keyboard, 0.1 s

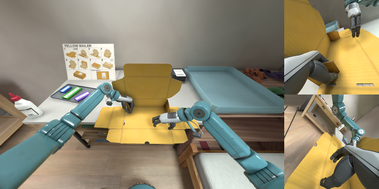R 114 489 277, -10 99 13, -97 -12 20, 66, tips 15 6 124, 21 88 125, 4 88 125. L -83 513 402, 15 96 -24, -89 2 -46, 0, tips 16 -38 124, 21 -51 126, 5 -51 123. Base. Head 0 42. Camera 1430, 0 67 74, 100 0 0

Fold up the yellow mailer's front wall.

R> a7 s16 i2 q5 x1
